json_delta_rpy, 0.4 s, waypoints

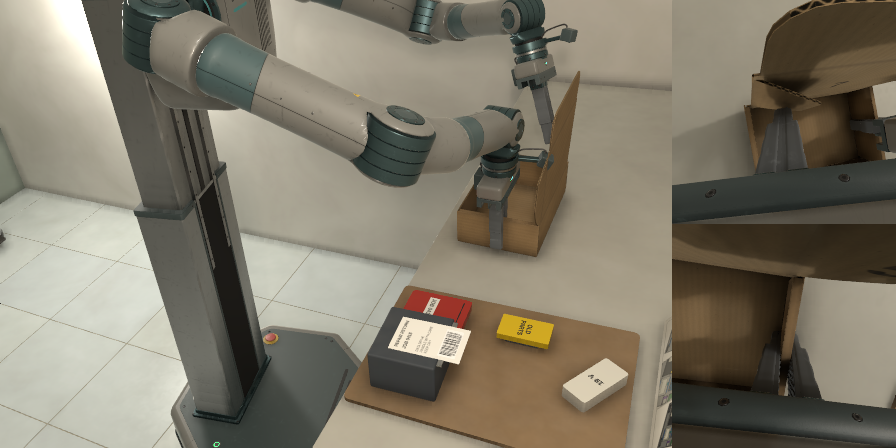R 604 -28 21, 2 2 -100, -21 -98 -3, 9. L 691 158 164, 29 -30 -91, -24 -94 23, 0. Base. Camera 677 -1175 843, -29 78 -55, 96 28 -10

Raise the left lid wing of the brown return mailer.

{"right": {"position": {"x": -0.5, "y": 0.1, "z": -3.1}, "rotation": {"roll": -0.4, "pitch": 0.8, "yaw": -0.5}, "grip": 0.18}, "left": {"position": {"x": -52.8, "y": 34.4, "z": -16.2}, "rotation": {"roll": 5.8, "pitch": 8.9, "yaw": -0.3}}}
